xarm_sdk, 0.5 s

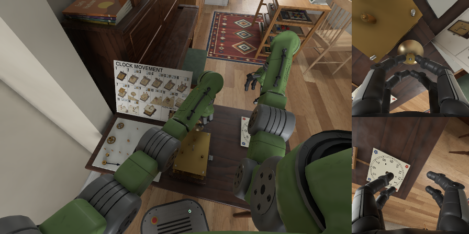R 521 -501 204, 0 0 -100, 100 0 0, 69, tips 18 -43 146, 18 43 147, -18 43 147, -18 -43 147. L 489 -231 113, 0 0 -100, 94 34 0, 16, tips 19 16 146, 18 -16 147, -18 -7 143, -18 7 143. Base. Camera 104 -19 754, 55 -12 -82, -21 -98 0
right.set_servo_cartesian([520.5, -500.7, 204.1, 180.0, -0.1, 90.0])
right.set_gripper_position(468)
right.move_thumb(18.0, -42.6, 146.3)
right.move_index(18.4, 42.8, 146.6)
right.move_middle(-18.4, 43.0, 146.7)
right.move_ring(-18.4, -43.2, 146.9)
left.set_servo_cartesian([489.3, -230.5, 112.6, 179.9, -0.3, 110.0])
left.set_gripper_position(109)
left.move_thumb(18.5, 15.8, 146.5)
left.move_index(18.4, -16.4, 146.6)
left.move_middle(-18.4, -7.5, 143.2)
left.move_ring(-18.4, 6.9, 143.5)
base.move(0.0, 0.0, 0.0)

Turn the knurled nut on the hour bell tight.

right.set_servo_cartesian([520.5, -500.4, 204.3, 180.0, -0.1, 90.0])
right.move_index(18.4, 43.0, 146.6)
right.move_middle(-18.4, 43.0, 146.8)
right.move_ring(-18.4, -43.7, 146.8)
left.set_servo_cartesian([470.2, -226.4, 112.8, 180.1, -0.1, 45.6])
left.set_gripper_position(11)
left.move_thumb(18.6, 11.3, 144.9)
left.move_index(18.4, -8.5, 143.8)
left.move_middle(-18.4, -9.1, 143.2)
left.move_ring(-18.4, 9.5, 144.4)
base.move(-0.1, 0.0, 0.0)
